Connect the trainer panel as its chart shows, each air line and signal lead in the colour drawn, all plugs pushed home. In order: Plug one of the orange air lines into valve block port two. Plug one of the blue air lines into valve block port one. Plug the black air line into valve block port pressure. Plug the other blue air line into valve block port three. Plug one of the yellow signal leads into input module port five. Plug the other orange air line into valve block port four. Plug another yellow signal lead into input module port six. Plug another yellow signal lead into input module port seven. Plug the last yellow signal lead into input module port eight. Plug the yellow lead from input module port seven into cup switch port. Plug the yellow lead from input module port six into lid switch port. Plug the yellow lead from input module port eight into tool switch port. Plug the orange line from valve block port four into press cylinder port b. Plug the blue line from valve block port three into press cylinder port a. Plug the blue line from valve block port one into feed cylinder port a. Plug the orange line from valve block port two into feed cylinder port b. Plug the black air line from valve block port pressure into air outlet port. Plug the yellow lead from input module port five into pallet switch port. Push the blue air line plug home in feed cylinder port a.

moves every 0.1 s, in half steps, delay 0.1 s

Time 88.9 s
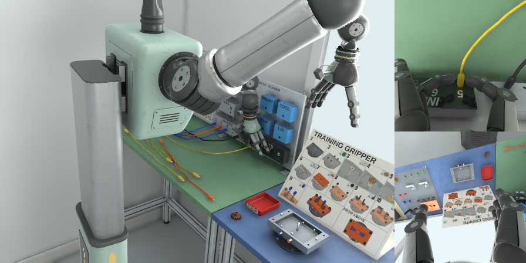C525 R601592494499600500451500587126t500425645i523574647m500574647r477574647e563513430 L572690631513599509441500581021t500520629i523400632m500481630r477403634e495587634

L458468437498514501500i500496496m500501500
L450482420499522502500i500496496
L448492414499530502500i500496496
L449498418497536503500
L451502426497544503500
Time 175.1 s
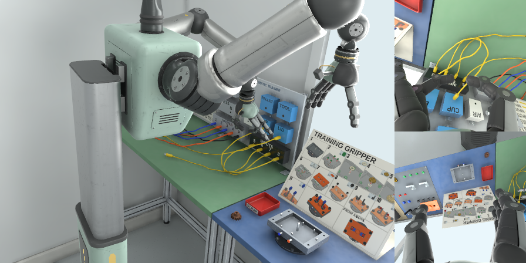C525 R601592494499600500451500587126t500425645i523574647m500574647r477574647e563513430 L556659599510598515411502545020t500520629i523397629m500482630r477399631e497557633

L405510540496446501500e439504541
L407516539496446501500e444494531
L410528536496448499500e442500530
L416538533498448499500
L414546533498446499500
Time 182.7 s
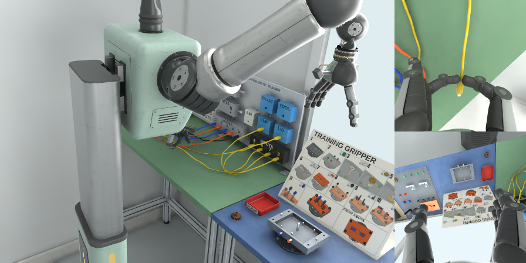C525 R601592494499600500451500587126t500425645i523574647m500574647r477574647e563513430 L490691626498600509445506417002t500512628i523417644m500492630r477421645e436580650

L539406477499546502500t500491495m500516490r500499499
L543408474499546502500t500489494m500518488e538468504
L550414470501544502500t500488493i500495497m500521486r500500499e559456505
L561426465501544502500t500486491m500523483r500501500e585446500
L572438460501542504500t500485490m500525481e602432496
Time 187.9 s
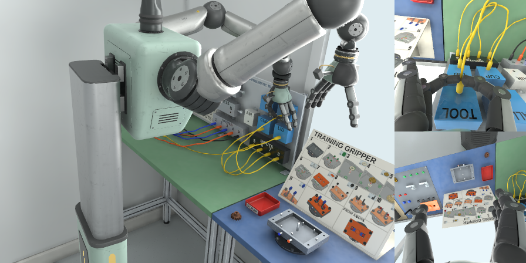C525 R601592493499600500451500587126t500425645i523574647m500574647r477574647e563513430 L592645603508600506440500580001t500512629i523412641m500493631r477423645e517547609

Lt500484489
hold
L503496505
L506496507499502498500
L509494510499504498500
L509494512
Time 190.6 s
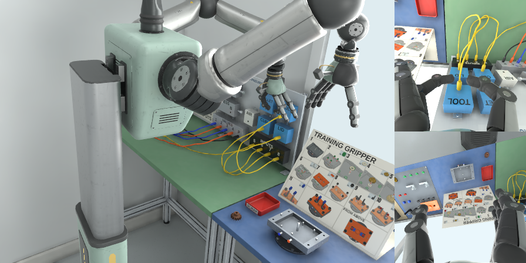C525 R601592494499600500451500587126t500425645i523574647m500574647r477574647e563513430 L580634594509599507441500581021t500520629i523400632m500482631r477398629e507536616

L419494443i500496496
L424496446i500497497
L441496458
L462496473i500497498
L480498489
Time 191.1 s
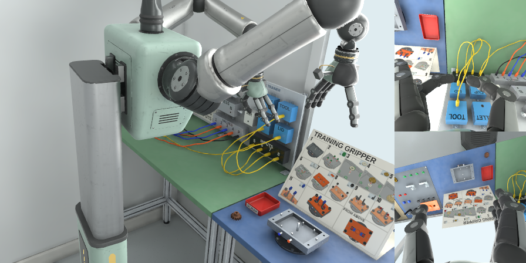C525 R601592494499600500451500587126t500425645i523574647m500574647r477574647e563513430 L561633579510599507441500581020t500520629i523400632m500482631r477398629e502534620

Li500497497
hold
hold
L496498499
B499507500
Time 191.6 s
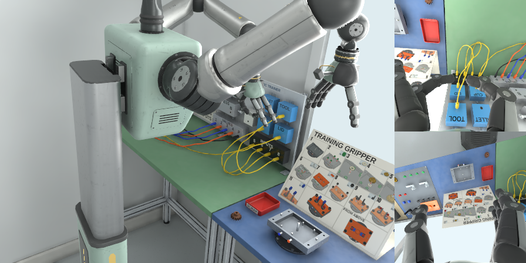C525 R601592494499600500451500587126t500425645i523574647m500574647r477574647e563513430 L560633579509599506441500581020t500520629i523398629m500482631r477398629e502534620

B498519499
B496532499
B494543499
B493552499
B493559499
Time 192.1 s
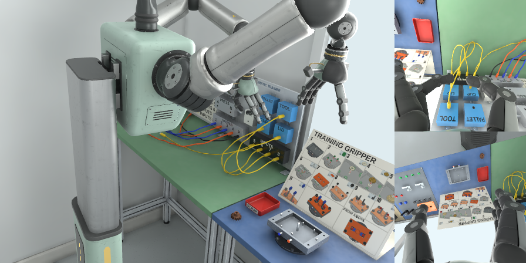C525 R592592505499600500451500587126t500425645i523574647m500574647r477574647e551513445 L551633591509599507441500581020t500520629i523397629m500482631r477398629e490534636

B492561499
B492561499
B493556499
B494550499
B494542499
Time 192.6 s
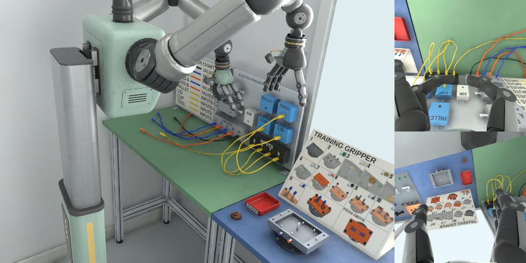C525 R572591532499600500451500587126t500425645i523574647m500574647r477574647e532513470 L532633618509599506442500581020t500520629i523397629m500482631r477398629e473534661

B496532499
B498519500
B499507500
hold
hold
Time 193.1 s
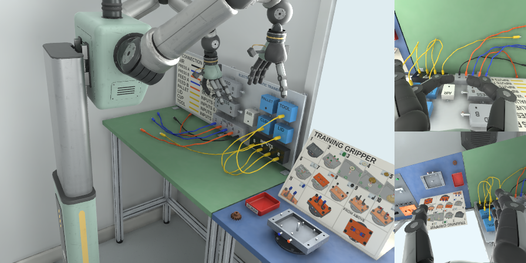C525 R564591542500600499451500587126t500425645i523574647m500574647r477574647e526513478 L525633628509599506442501581020t500520629i523397629m500482631r477398629e468534668

hold
L493498506500500500500
hold
hold
hold
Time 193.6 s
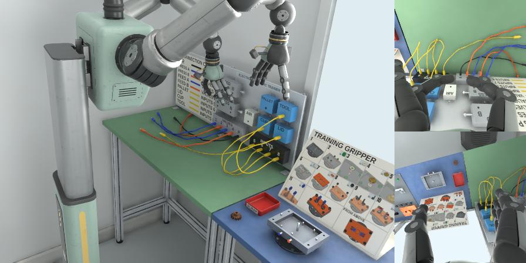C525 R565592541499600500451500587126t500425645i523574647m500574647r477574647e527513478 L525633627509599506442500581020t500520629i523397629m500482631r477398629e467534668

hold
hold
E488500
E463500
E436500
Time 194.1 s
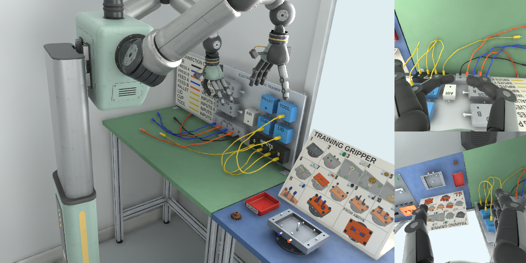C525 R565592541499600500451500587126t500425645i523574647m500574647r477574647e527513478 L525633626509599506442500581020t500520629i523397629m500482631r477398629e468534668

E423500
E433500
hold
hold
hold
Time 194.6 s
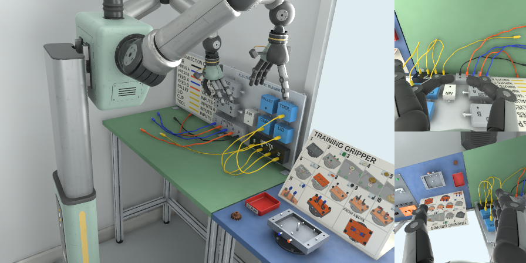C525 R565592541499600500451500587126t500425645i523574647m500574647r477574647e527513478 L525633627509599506442500581020t500520629i523397629m500482631r477398629e468534668

hold
hold
hold
hold
L485506511500494500500
L471518521499484498500
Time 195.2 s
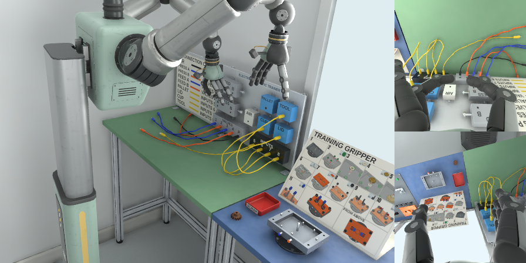C525 R565592541499600500451500587126t500425645i523574647m500574647r477574647e527513478 L524633627509599507440500580020t500520629i523397629m500482631r477398629e467534669

L452532535499472498500
L435544550499464498500
L424552558499458498500
L420554561497456500500e446534552
L422554559497456500500
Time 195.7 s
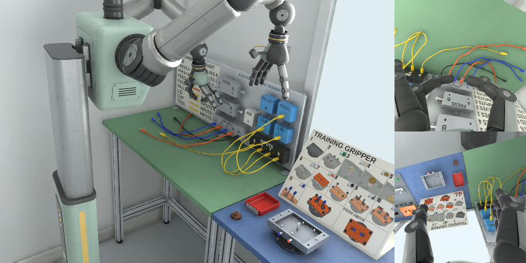C525 R565592541499600500451500587126t500425645i523574647m500574647r477574647e526513478 L505647643507599508414502552020t500520629i523397629m500482631r477398629e456542682

L424552558499456498500
L422554557499456498500
L422554557499454498500
L424554558499454498500e427540536
L424554558499456498500e418548533
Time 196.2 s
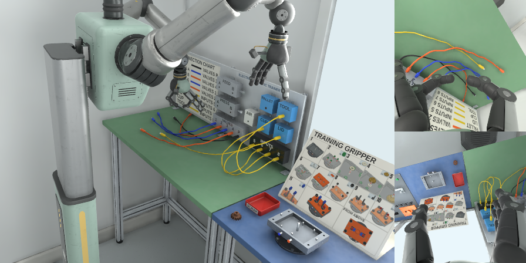C525 R565592541499600500451500587126t500425645i523574647m500574647r477574647e527513478 L485663659505600509401504511020t500520629i523397629m500482631r477398629e436554695

L424554558499456498500e410558529
L422554557499456498500e407552521
L424554558500456497500e403554514
L425554557500456497500e402550505
Re502502506 L425554557500456497500e406544497
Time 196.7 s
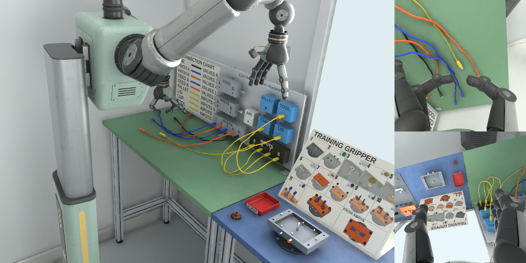C525 R565592541499600500451500587126t500425645i523574647m500574647r477574647e526514478 L466677674503600509404505472020t500520629i523397629m500482631r477398629e408569700

L427552556500456497500e414532491
L428552555499456498500
L433554551499460498500
L447560539502468499500
L463560524502476499500
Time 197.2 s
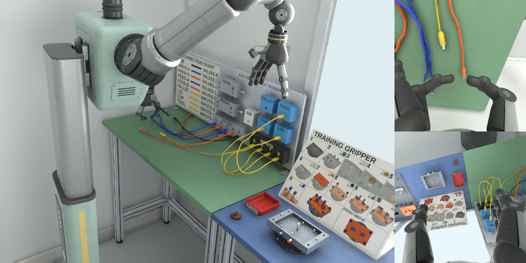C525 R565592541499600500451500587126t500425645i523574647m500574647r477574647e527514478 L448693689500600509422506438020t500520629i523397629m500482631r477398629e390575697

L483548510502486499500
L494532502
L499514498
hold
hold
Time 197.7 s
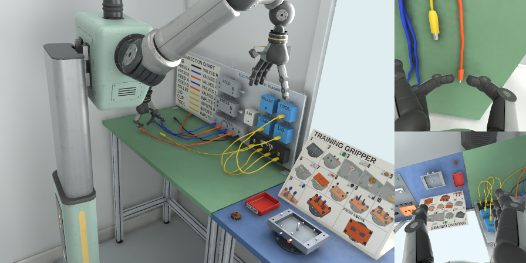C525 R565592541499600500451500587126t500425645i523574647m500574647r477574647e527513478 L445701690500599510426507434020t500520629i523397629m500482631r477398629e392577697

hold
hold
L500498497
L502498496
hold
hold
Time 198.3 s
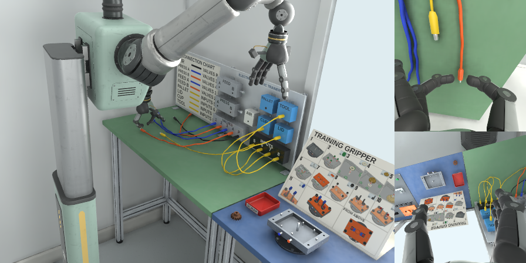C525 R565592541499600500451500587126t500425645i523574647m500574647r477574647e527513478 L446701690500599510426507434020t500520629i523397629m500482631r477398629e392577697

hold
L497512500500498500500
L497526502
L498534504500496500500
L498534504
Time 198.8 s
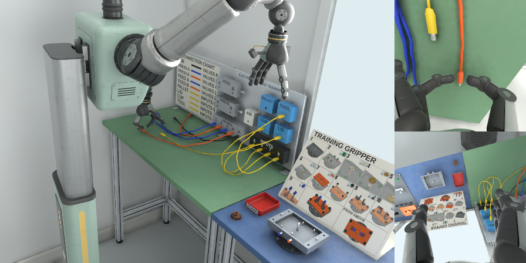C525 R565592541499600500451500587126t500425645i523574647m500574647r477574647e527513478 L446706691500600510427507432020t500520629i523397629m500482631r477398629e395579698

L498528501
L497520500
L499514498e503516498
L498512497
L499508498t500500501
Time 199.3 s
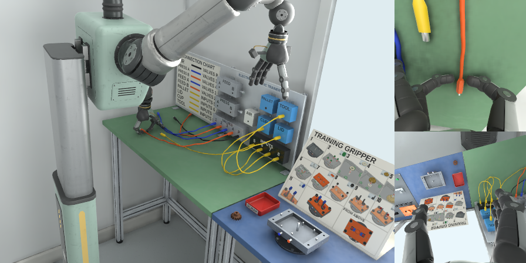C525 R565591541499600500451500587126t500425645i523574647m500574647r477574647e527513478 L445711691500600510427507432019t500519627i523397629m500482631r477398629e397582697

hold
hold
Lt500501503
hold
hold
